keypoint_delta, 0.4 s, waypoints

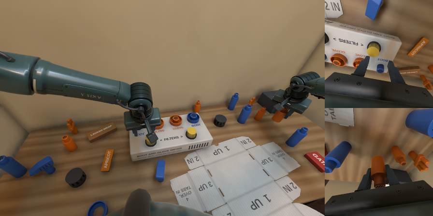R 554 448 479, 27 94 23, -67 1 74, 36. L -69 415 342, -5 96 26, -98 0 -20, 52. Base. Head -8 41. Camera 541, 0 65 76, 100 0 0

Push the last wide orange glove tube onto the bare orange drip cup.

R370431494494501509497501496 L350496506493500497507500500 B500500500
